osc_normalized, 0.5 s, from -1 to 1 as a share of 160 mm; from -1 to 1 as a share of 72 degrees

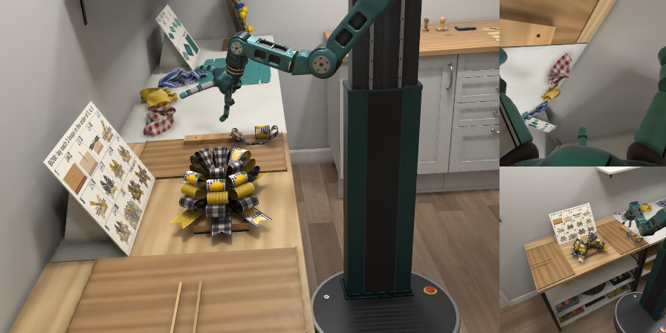R -148 -592 1042, -27 -82 -50, 4 -53 85, 148, tips 0 -108 135, 95 55 137, -93 54 138. Base. Camera 1681 -393 1633, -91 -3 -42, 1 100 -7

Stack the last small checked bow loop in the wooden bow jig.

[0.075, 0.236, -0.223, 0.264, 0.293, 0.430, -1.00, 0.000, 0.000, 0.000, 0.000, 0.000, 0.000, 0.000, 0.000, 0.000, 0.000, 0.000, 0.000]
